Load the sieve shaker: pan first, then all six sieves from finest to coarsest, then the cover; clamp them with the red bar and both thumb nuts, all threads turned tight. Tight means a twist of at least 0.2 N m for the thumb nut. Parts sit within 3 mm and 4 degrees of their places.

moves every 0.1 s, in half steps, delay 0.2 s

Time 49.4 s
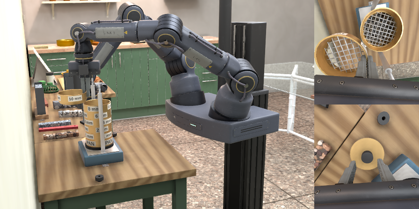C515 R425629652501600500590500456048e474508657 L435580598500600499600500508002e512519580

L561502537501502499500
L543502525
L523502511
hold
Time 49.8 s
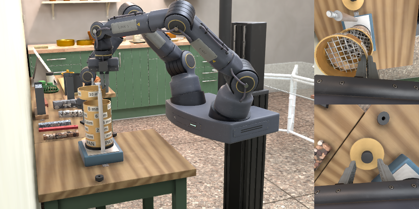C515 R425629652500600500590500456048e474509657 L450580610500600499600500507002e520509578

hold
L503496500500500503500
hold
hold
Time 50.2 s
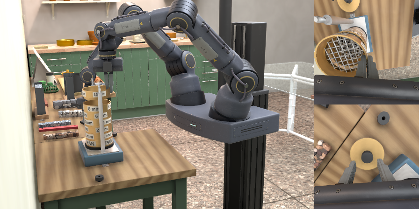C515 R425629652500600500590500456048e474509657 L453581611501600500600499507002e522508577

R503516497 L500512500
R503536494 L500526500
R504548496 L500528500
R503548497 L500520500
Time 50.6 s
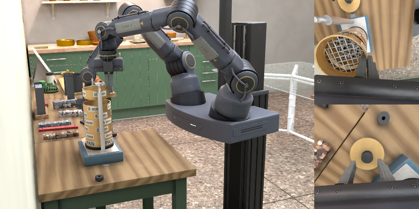C515 R425630652500600500590500456048e473509657 L453581611500600500600500507002e522508577

R503540500 L503518500
R501528501 L503516500
R501514499 L503508500
hold
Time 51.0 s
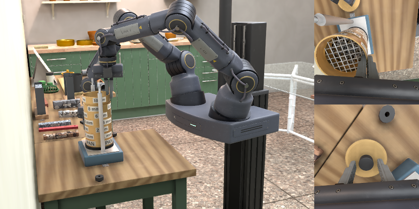C515 R426640652501600500590500456048e468516655 L452587611500600500600500507002e520510577

R503500500
hold
R501498501500500500474 L503504500500500500522
hold
hold
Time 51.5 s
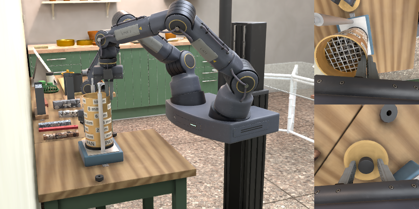C515 R426643652500600500590500456048e467517654 L452588611500600500600500507002e520510576

hold
L503500500
hold
hold
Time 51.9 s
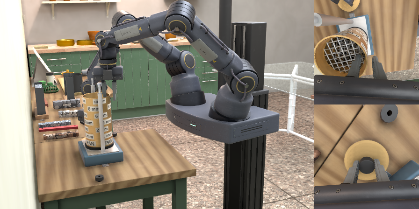C515 R426643652501600500590500456033e467517654 L452589611500600500600500507024e520510577

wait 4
R503496497
hold
hold
hold
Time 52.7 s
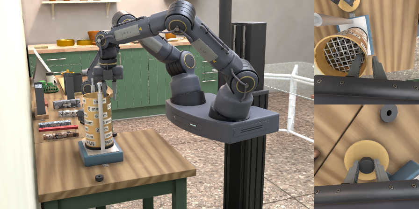C515 R426642651501600500590500457033e467517654 L452588611500600500600500507024e520510576

R503480500 L503480500
R503456500499502501500 L503458500500500500519
R504428499499504501500 L504442499500496500500
R507408498500504500500 L508442494500490500500
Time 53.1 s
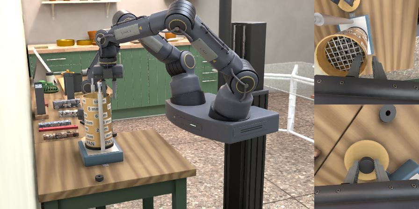C515 R426640651501600500590500456033e468516654 L452586611500600500600500507024e520510577

R511394497501504501500 L526458473500482500500
R520394494 L546486450500476500500
R528392491501500499500 L555510425500470500500
R534394488501498499500 L554528416500468500500
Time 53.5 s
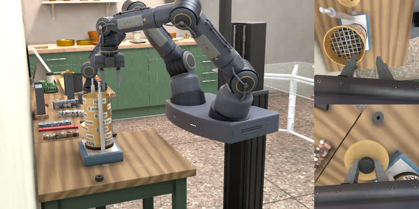C515 R427621651499600500589500454033e478505657 L456576608500600500599500516043e525506576

R538400487500496500500 L539540410500468500500
R545404485500494500500e566456544 L524548409500470500500
R553408482500492500500 L504556412500472500500
R558410478500490500500 L490564415500474500500
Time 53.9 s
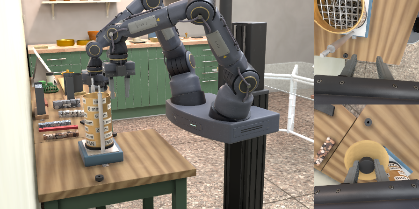C515 R434599648499600500590500455033e493493663 L465583590500600500592500538043e536501568

R560414466501490499500 L480572425500476500500
R560420455501488499500 L472578434500478500500
R553432434500486500500 L466584443500478500500
R535452417500486500500 L465584450499478501500
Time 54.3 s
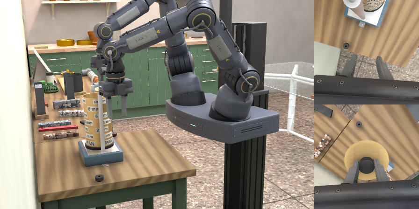C515 R446581642500600500592500462033e507486674 L462597573500600500583500555043e534506562

R512476401500486500500 L464588454499480501500
R485494397500486500500 L462588455499482501500
R462504407499486499500 L464586460499482501500e454574484
R446506429499486499500 L468574464499484501500
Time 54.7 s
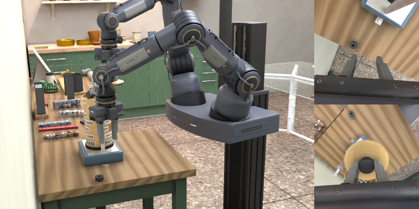C515 R452572624500600500596500472033e512485670 L455616562500600500574499567043e525518558

R447506454497488500500 L477556469500488500500
R461502477499492501500 L486534480500492500500
R481498493 L494516492
R496498499 L500504500499498501500
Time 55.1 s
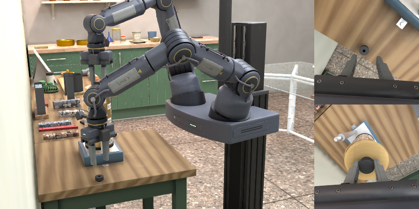C515 R441574611500600500598500480033e504492655 L448631554501600500567499574043e517532555

hold
hold
R500498503
hold
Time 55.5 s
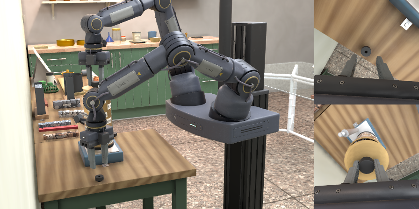C515 R440574610500600500598500481033e502494654 L448632554500600500566500575043e516534555

R501498504
R501498504
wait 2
R500512503
R500524503
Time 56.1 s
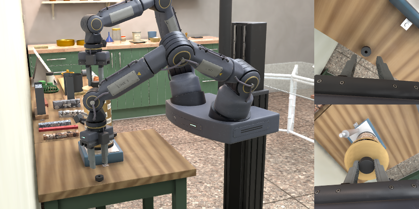C515 R440574610500600500598500481033e502494654 L448632554500600500566500575043e516534555

R501528501
R501522501
R501518501
R501516501
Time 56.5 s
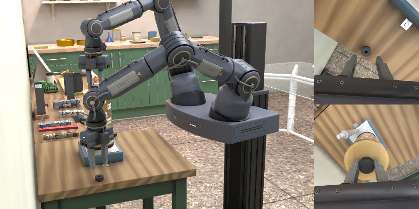C515 R439578610500600500598500481033e501494653 L448632554500600500566500575043e516534555

R503510503
hold
hold
R501502501500500500515
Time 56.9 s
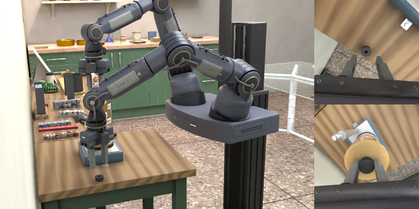C515 R439582611500600500598500481033e500495652 L448632554500600500566500575043e516534555

hold
hold
hold
hold
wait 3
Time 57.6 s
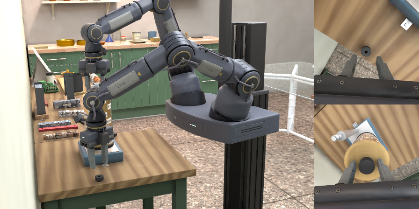C515 R439582611500600500598500481048e500495652 L448632554500600500566500575043e516534555

hold
hold
R503498500
hold
R503498500
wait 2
R501478501
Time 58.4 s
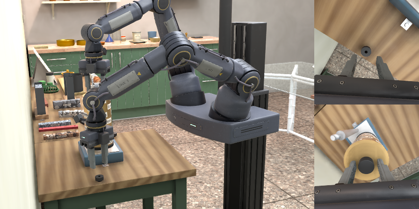C515 R440582610500600500598500481048e500495652 L448632554500600500566500575043e516534555

R501460501500500500494
R500452503500496500500
R494454503500490500500
R478470509500482500500
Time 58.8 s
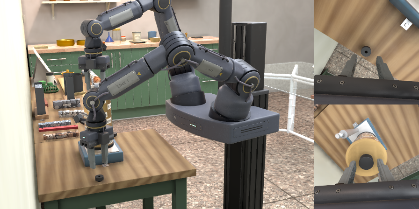C515 R440577610500600500598500481048e501494653 L448632554500600500566500575043e516534555

R461488515500476500500
R448506519500470500500
R440512525500464500500
R437518531500462500500
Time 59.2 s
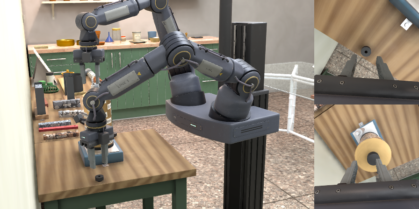C515 R434572612500600500600500495042e498494655 L448632554500600500566500575043e516534555

R437522536499462501500
R440528542499462501500
R444528546500462500500
R447528552500462500500
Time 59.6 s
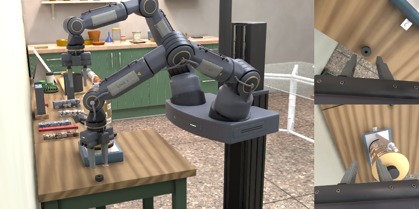C515 R420576619500600500597500523042e488499656 L448632554500600500566500575043e516534555

R452530559500462500500
R456530569499462501500
R465530574499462501500
R470530580501462501500
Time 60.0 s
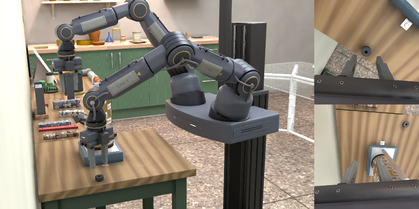C515 R408583630501600500587499549042e479503660 L448632554500600500566500575043e516534555

R476532582501464501500
R479534582500464500500
R479534588500462500500
R480536587500460500500
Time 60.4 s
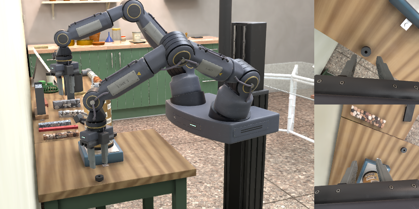C515 R402590647500600500571500571042e473504667 L448632554500600500566500575043e516534555

R479538582500462500500
R479542580500462500500
R476546577500462500500
R473548571500462500500
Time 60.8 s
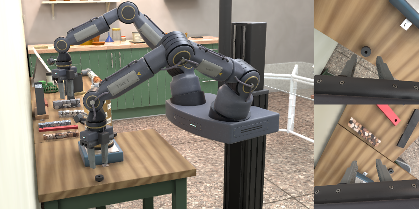C515 R397598665500600500548500588042e468506677 L448632554500600500566500575043e516534555

R472550570500462500500
R470550566500462503500
R471550561500462503500
R473548560500462500500
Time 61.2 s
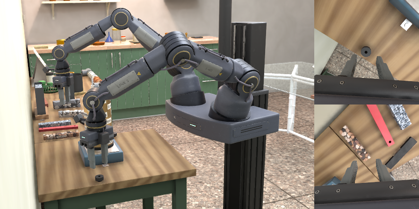C515 R391609680501600500522500598042e461513684 L448632554500600500566500575043e516534555

R473546560500462500500
R477544558501464501500
R483538550501468501500
R488526538500476500500
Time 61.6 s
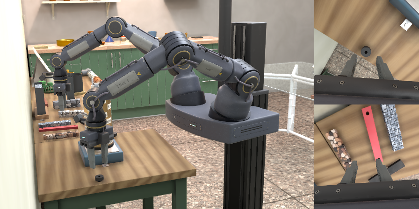C515 R384620692501600500494500600042e454522691 L448632554500600500566500575043e516534555

R492516526499484501500
R497506511
hold
hold
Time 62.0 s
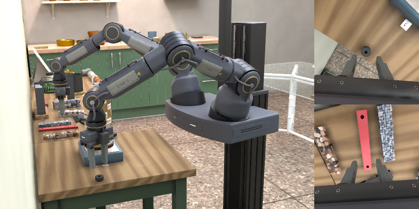C515 R381625700500600500478500598042e451529696 L448632554500600500566500575043e516534555

hold
hold
R503498500
hold
hold
R503498497500498500500
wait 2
R503496500
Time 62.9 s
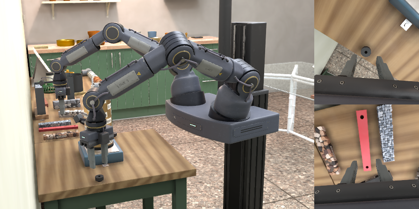C515 R381625700500600500478500598042e451529697 L448632554500600500566500575043e516534555

R503506500
R504524499500502500500
R504544496
R503556497
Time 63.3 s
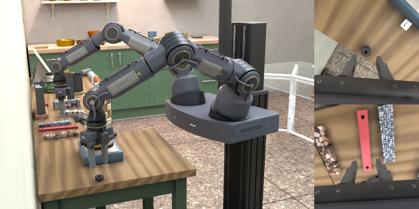C515 R381627700500600500478500597042e451529697 L448632554500600500566500575043e516534555

R503558500
R503552500
R503544500
R503536500
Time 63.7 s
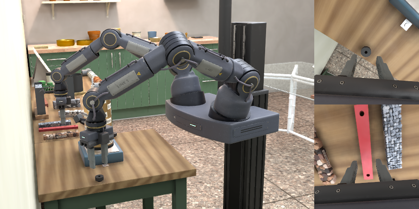C515 R382638699500600500479500598042e448536696 L448632554500600500566500575043e516534555

R503522500
hold
hold
R501498499500500500477
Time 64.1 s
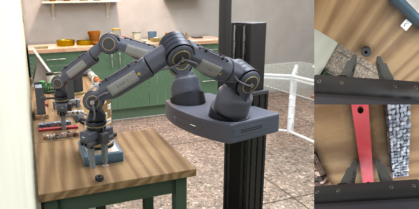C515 R382645699500600500478500598042e446541696 L448632554500600500566500575043e516534555

hold
R503498500
hold
hold
hold
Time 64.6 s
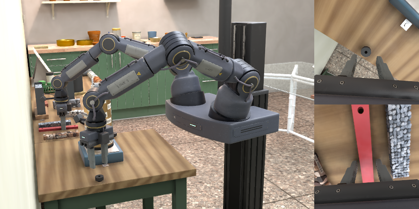C515 R382645699500600500479501598042e446541696 L448632554500600500566500575043e516534555

hold
hold
R501478499
R501456499
R501426501
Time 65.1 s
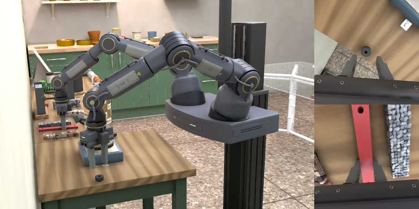C515 R382645699500600499479501598027e446541696 L448632554500600500566500575043e516534555

R503406500501496501500
R510402490501484501500
R519406474500472500500
R532418458500464500500
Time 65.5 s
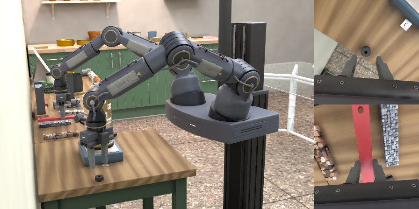C515 R382630699500600500476500597027e449533696 L448632554500600500566500575043e516534555

R540426447500462500500
R547432437500462500500
R550432434500462500500
R550432431500462500500
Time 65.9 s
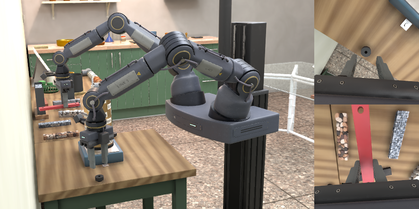C515 R388613690500600500452500588027e457519695 L448632554500600500566500575043e516534555

R550430431500464500500
R550428431500462500500
R550426434500462500500
R548426435499464499500
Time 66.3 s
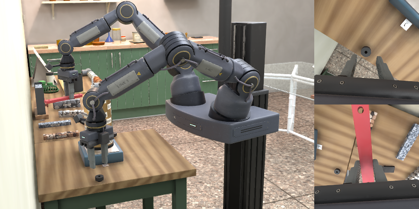C515 R398599676499600500430499572027e466507693 L448632554500600500566500575043e516534555

R548422435499464499500
R550424437500462500500
R550428437500462500500
R551436435500464500500
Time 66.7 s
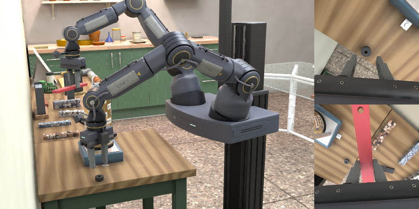C515 R408584662500600500413500550027e475499692 L448632554500600500566500575043e516534555

R554442433500464500500
R560446430500462500500
R561454431500462500500
R562462432500462500500
